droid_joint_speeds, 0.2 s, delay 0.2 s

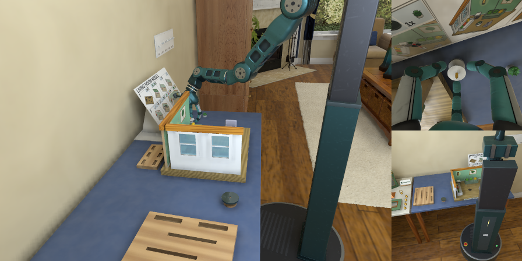R joints 13 31 56 38 -74 105, 574 -46 39, 0 0 -100, -57 -82 0, 48, tips 0 -33 153, 28 16 152, -28 16 152. Torso joints 738. Base. Camera -61 1133 631, 41 -80 -44, -90 -44 -5

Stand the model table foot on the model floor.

[0.00, 0.01, -0.06, 0.01, 0.04, -0.03, 0.67, 0.000, 0.000, 0.000, 0.000, 0.000, 0.000, 0.000, 0.000, 0.000, 0.000, 0.000, 0.000, 0.00]
